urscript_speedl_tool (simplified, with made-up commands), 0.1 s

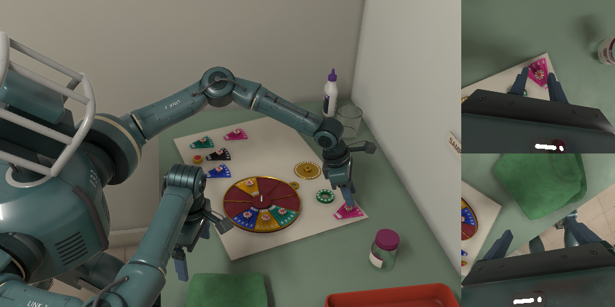R -102 811 684, 0 100 0, -33 0 -94, 110. L 294 903 952, 35 93 -9, -25 0 -97, 39. Base. Camera 963, -2 62 79, 100 3 0

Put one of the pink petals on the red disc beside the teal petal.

right: speedl(in_tool([0.000, 0.000, 0.000, 0.00, 0.00, 0.00]), a=5)
right: rq_move(0)
left: speedl(in_tool([-0.013, 0.015, 0.033, 0.00, 0.00, 0.00]), a=5)
left: rq_move(165)
set_base([0.000, 0.000, 0.00])
